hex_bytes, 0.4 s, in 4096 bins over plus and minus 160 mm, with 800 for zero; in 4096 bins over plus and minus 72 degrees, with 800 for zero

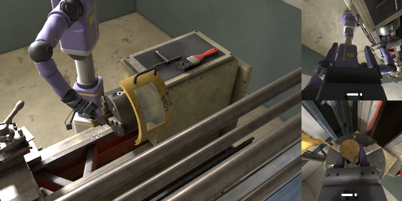R -196 979 910, 75 60 -28, -39 74 55, 32. L -21 537 1295, 0 100 0, -18 0 -98, 68. Camera 2093, 1 68 73, 100 -1 0

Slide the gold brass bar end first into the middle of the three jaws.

7AC7FC827800800800FEF7E881B7FB800800800000
